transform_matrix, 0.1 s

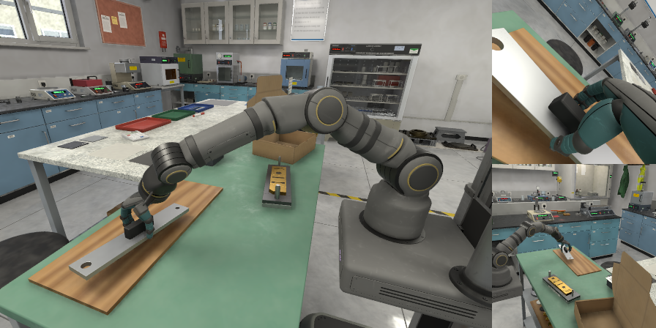R 631 251 855, 1 0 -100, 99 -13 1, 48, tips 13 8 105, 17 69 105, 3 69 106. Base. Camera 253 618 1224, 29 -88 -39, -95 -32 2
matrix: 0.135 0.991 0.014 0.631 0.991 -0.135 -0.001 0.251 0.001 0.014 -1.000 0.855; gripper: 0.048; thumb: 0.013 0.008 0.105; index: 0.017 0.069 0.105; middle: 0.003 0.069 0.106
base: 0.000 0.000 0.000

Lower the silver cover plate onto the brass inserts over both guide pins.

matrix: 0.135 0.991 0.014 0.631 0.991 -0.135 -0.001 0.251 0.001 0.014 -1.000 0.870; gripper: 0.033; thumb: 0.014 0.031 0.101; index: 0.018 0.054 0.103; middle: 0.003 0.061 0.104
